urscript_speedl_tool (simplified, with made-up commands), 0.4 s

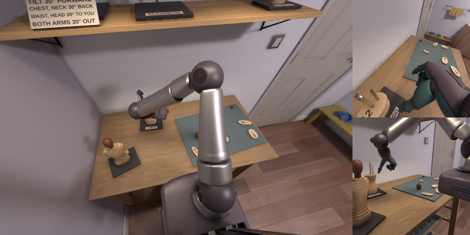R -100 628 526, -13 89 43, 96 0 27, 59, tips 15 -4 125, 15 97 126, 6 44 74, -10 40 66, -22 40 59. Base. Camera 805, 0 79 62, 100 0 0

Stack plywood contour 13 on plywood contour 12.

speedl(in_tool([-0.083, 0.224, -0.026, 0.23, 0.01, -0.45]), a=5)
rq_move(116)
set_thumb([0.000, 0.005, 0.001])
set_index([0.000, -0.003, 0.000])
set_middle([0.000, 0.000, 0.000])
set_ring([0.000, 0.000, 0.000])
set_little([0.000, 0.000, 0.000])
set_base([0.000, 0.000, 0.000])
